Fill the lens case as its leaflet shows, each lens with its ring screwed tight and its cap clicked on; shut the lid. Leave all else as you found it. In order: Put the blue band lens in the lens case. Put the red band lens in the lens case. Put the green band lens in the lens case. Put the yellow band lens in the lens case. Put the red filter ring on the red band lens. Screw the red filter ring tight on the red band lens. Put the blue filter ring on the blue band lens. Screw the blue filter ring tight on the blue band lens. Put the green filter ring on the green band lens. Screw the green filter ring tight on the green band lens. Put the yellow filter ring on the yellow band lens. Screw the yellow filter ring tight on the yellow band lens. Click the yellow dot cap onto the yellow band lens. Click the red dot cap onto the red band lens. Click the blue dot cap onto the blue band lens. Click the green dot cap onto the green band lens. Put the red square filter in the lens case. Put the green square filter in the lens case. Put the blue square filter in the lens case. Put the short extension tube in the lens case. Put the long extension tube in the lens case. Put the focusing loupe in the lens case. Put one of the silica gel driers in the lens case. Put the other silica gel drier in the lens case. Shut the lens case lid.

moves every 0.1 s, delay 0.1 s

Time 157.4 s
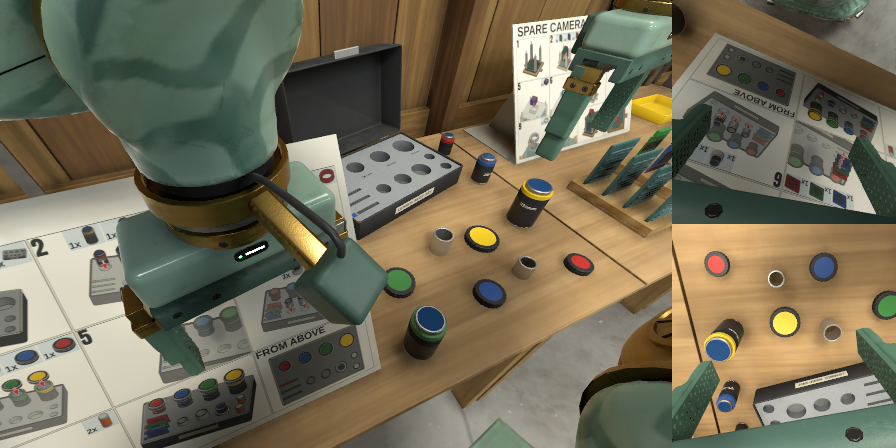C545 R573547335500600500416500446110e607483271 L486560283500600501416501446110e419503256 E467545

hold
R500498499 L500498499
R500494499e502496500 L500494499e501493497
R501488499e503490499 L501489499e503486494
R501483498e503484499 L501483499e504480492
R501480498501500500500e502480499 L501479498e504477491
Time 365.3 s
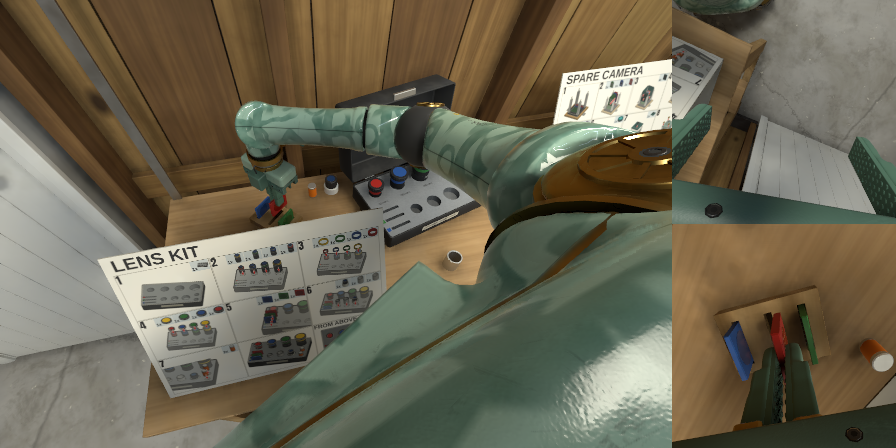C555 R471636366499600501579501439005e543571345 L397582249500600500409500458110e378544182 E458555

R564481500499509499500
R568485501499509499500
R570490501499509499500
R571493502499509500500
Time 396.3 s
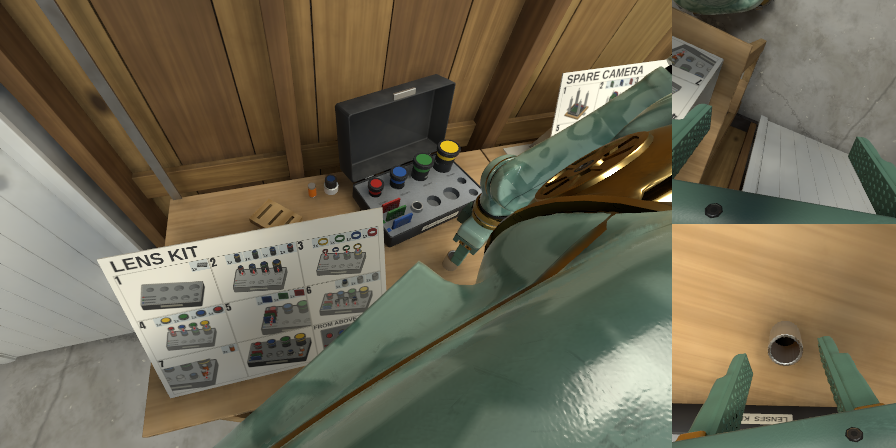C555 R570643332500600500425500434053e606526323 L397582249500600500409500458110e378544182 E458555

R500499500
hold
R497508504
R494516508
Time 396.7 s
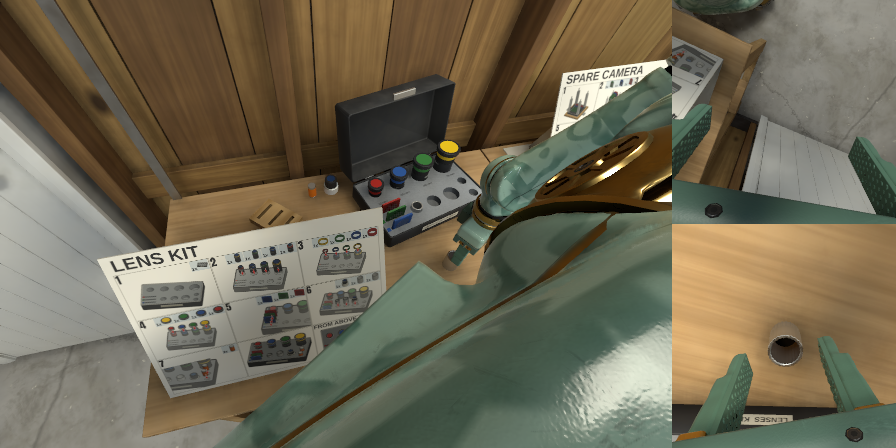C555 R570644333500600500424500434053e606527323 L397582249500600500409500458110e378544182 E458555

R495523508
R497524505
R499521501
R500515500
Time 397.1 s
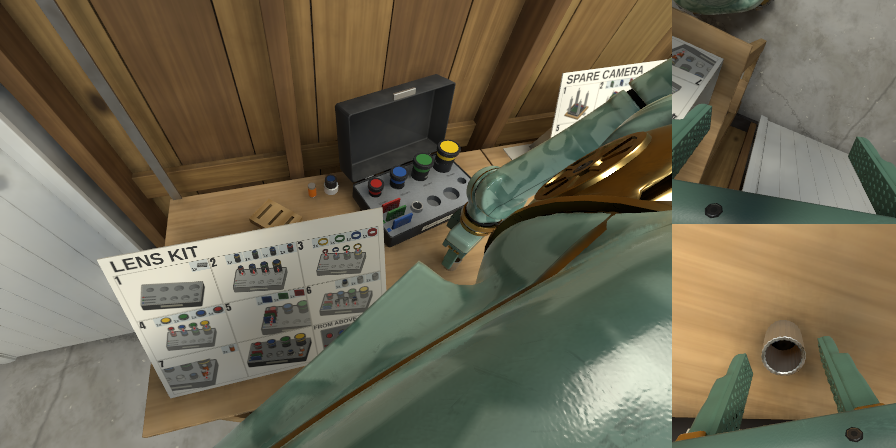C555 R568654335500600499424500434053e604536327 L397582249500600500409500458110e378544182 E458555

R501508500
R500503500
hold
R500500499500500500460
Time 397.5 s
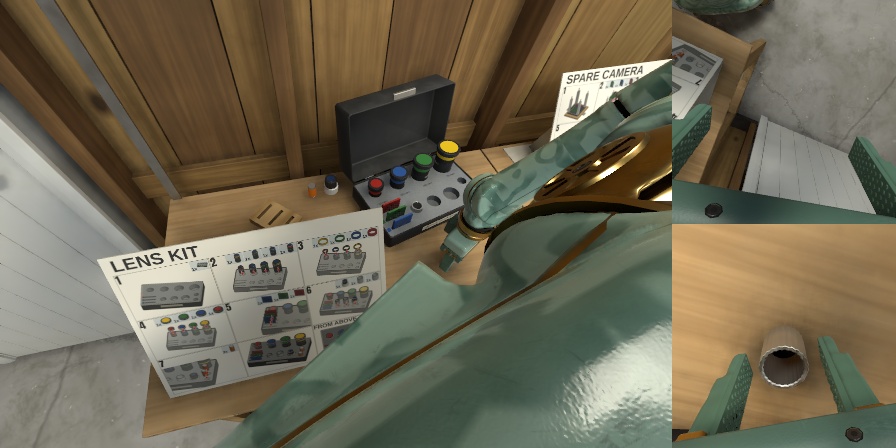C555 R568656335500600500424500434053e603538327 L397582249500600500409500458110e378544182 E458555

R500499500500500500460
R500499500500500500464
hold
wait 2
R501487500500501500500
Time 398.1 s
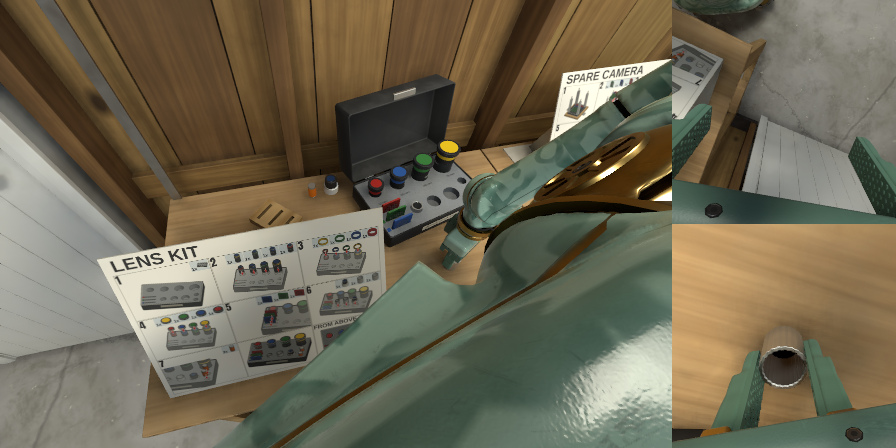C555 R568656335500600500424500434032e603538327 L397582249500600500409500458110e378544182 E458555

R500474503500505500500
R499462515501520500500e509472488
R497456528500536500500
R495458543500545500500
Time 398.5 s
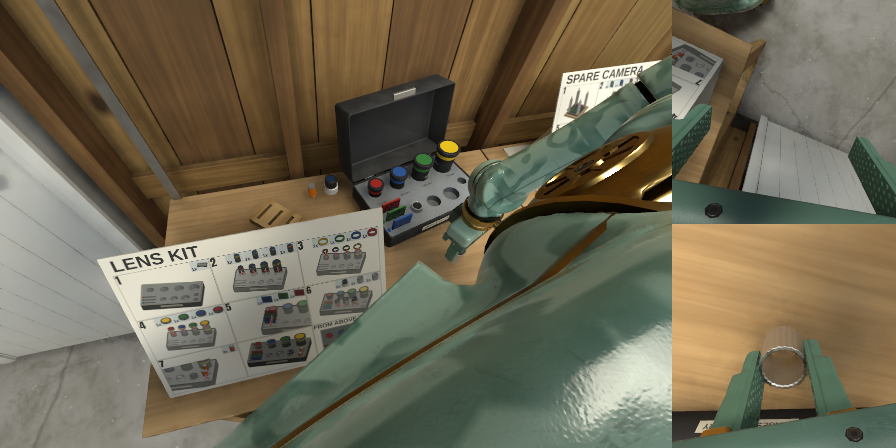C555 R568645340500600501413501450032e606528323 L397582249500600500409500458110e378544182 E458555

R494466554500548500500
R493478558500549500500
R493491557500548500500
R493510549501542500500
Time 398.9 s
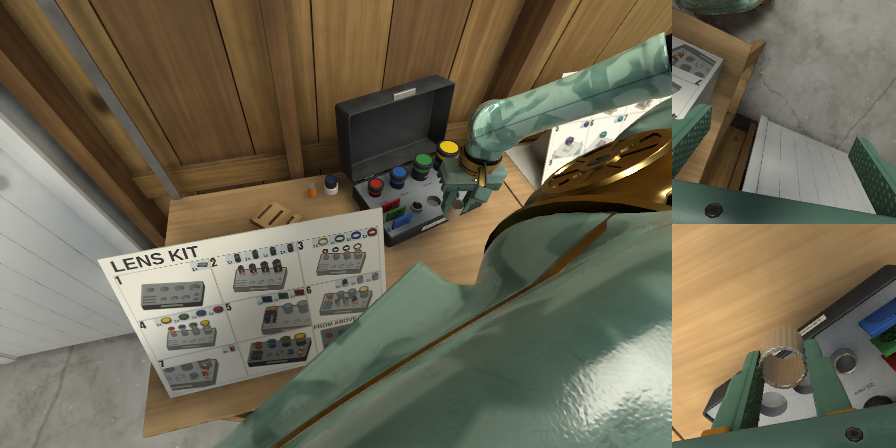C555 R566632361500600499402500517032e605530325 L397582249500600500409500458110e378545182 E458555

R495525538501534500500
R497528522501520500500
R499522509501508500500
R501511501
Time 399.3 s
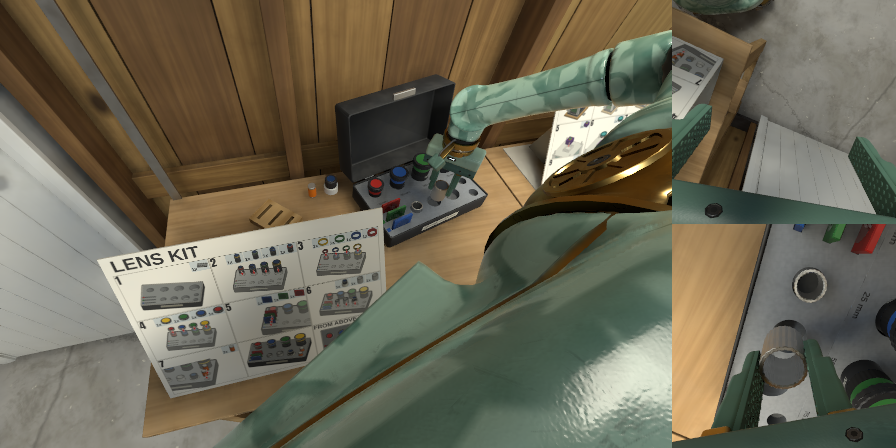C555 R564641374500600499417500555032e600542330 L397582249500600500409500458110e378544182 E458555

R501504499501500500500
hold
hold
hold
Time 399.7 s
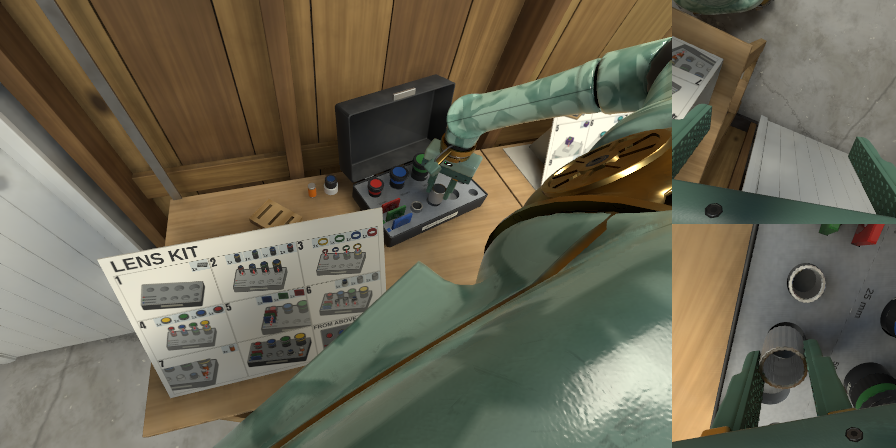C555 R564643375500600500417500556032e600542331 L396582249500600500409500458110e378544182 E458555

R500502500
R500504501
R500505502
R500505501
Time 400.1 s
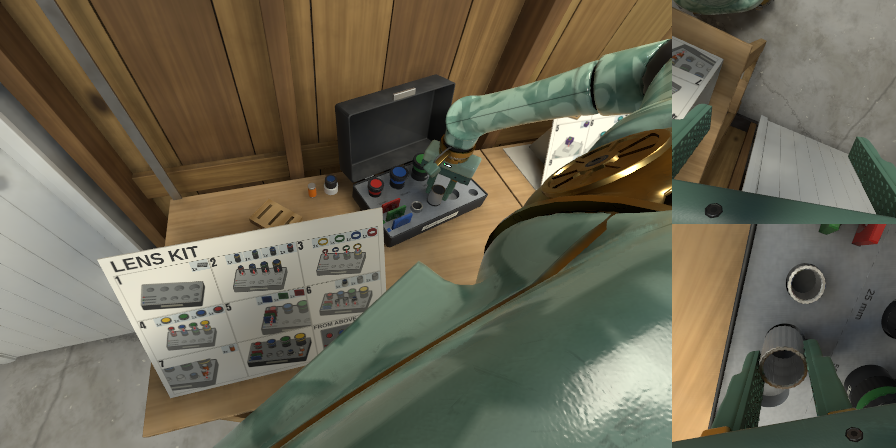C555 R564645375500600500417500556032e599543331 L397582249500600500409500458110e378545182 E458555

R500505500
R500505499
R500505500
R500506500
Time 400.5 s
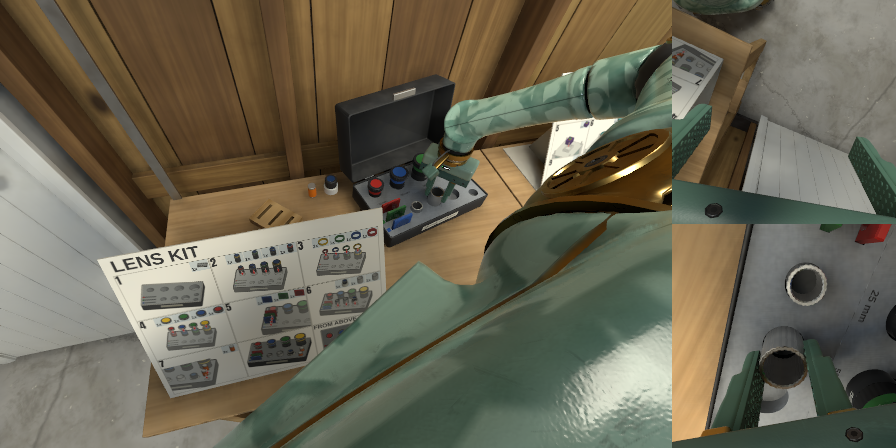C555 R564647375500600500417500556032e598545332 L397582249500600500409500458110e378545182 E458555

R501506500
R501505500
R500505500
R500506499
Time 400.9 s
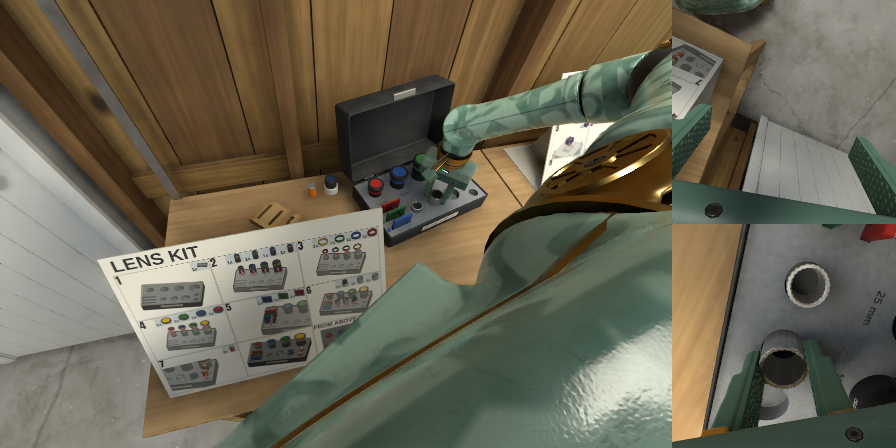C555 R564649375500600500417500556032e598547332 L397582249500600500409500458110e378545182 E458555

R500506499
R500500500
hold
hold
